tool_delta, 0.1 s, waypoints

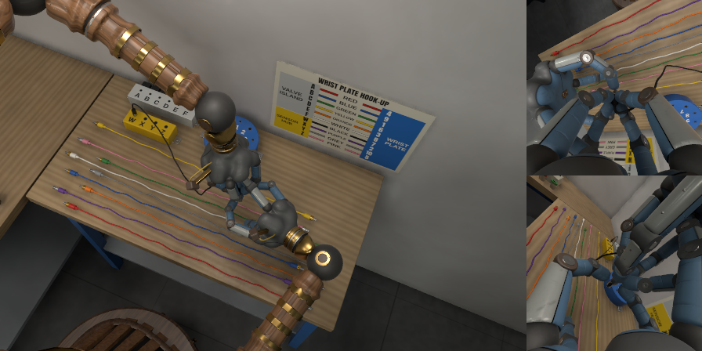R -17 1054 482, -72 18 67, 68 0 73, 26, tips 0 -23 163, 128 0 171, 0 23 163, -142 0 161. L -15 1025 482, 16 98 -14, -99 16 -4, 8, tips 0 15 178, 14 0 180, 0 -12 179, -13 0 179. Base. Camera 1243, 4 89 45, 100 -5 0

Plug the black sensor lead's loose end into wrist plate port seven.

R502500499501501499499t500500500i520500484m500499500r496500496 L500501502500500500492t500486492i474501484m500521487r524500485 B500500500
